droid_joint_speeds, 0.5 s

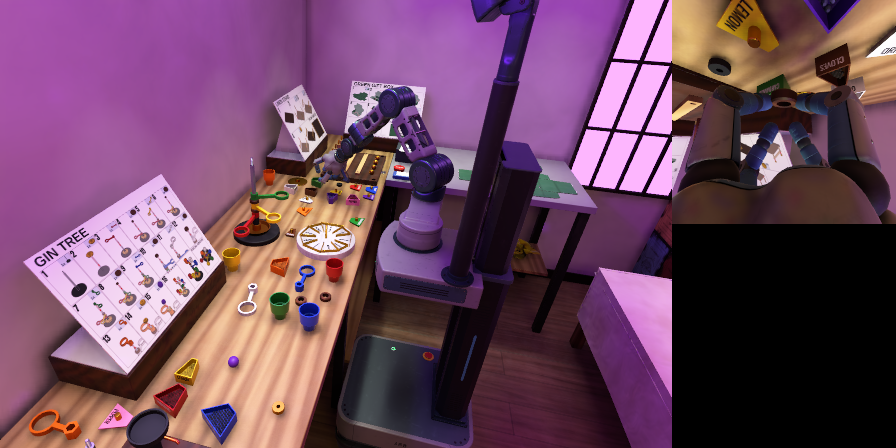R joints 94 -60 35 109 3 -8 -40, 506 -488 82, 55 -43 -71, 83 24 50, 37, tips 0 -33 157, 32 0 156, 0 23 154, -25 0 154. Torso joints 593. Base. Camera 90 1104 802, 18 -84 -51, -97 -24 4

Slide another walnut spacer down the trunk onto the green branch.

[0.09, -0.33, -0.56, 0.21, -0.18, 0.42, 0.02, 0.73, 0.000, -0.005, 0.002, 0.008, 0.000, 0.004, 0.000, 0.004, 0.002, -0.007, 0.000, 0.003, 0.000, 0.000, 0.000, 0.000]
